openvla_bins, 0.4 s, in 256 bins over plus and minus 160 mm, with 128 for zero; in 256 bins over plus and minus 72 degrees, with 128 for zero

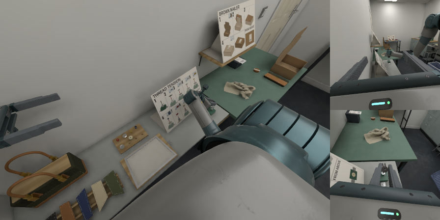R 331 -52 915, 72 7 69, 45 71 -54, 22. L -356 -3 428, 86 -36 36, 51 61 -61, 128. Camera 831, 0 -60 -80

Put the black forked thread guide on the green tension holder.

136 131 139 128 128 128 0 128 128 128 128 128 128 255
